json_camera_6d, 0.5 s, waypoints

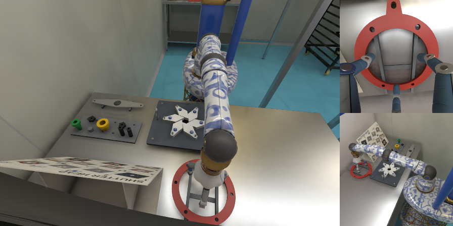R 118 248 536, 2 69 73, 71 50 -50, 103, tips 0 -60 147, 51 30 147, -51 30 147. Base. Camera 620, -1 -68 -73
{"arm": {"position": [0.118, 0.248, 0.536], "rotation": [0.708, -0.522, 0.475, 0.706, 0.505, -0.497], "gripper": 0.103, "thumb": [0.000, -0.060, 0.147], "index": [0.051, 0.030, 0.147], "middle": [-0.051, 0.030, 0.147]}, "base": [0.000, 0.000, 0.000]}

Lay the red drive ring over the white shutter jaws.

{"arm": {"position": [0.118, 0.250, 0.537], "rotation": [0.714, -0.518, 0.470, 0.699, 0.509, -0.501], "gripper": 0.135, "thumb": [0.000, -0.075, 0.147], "index": [0.065, 0.038, 0.147], "middle": [-0.065, 0.038, 0.147]}, "base": [0.000, 0.000, 0.000]}
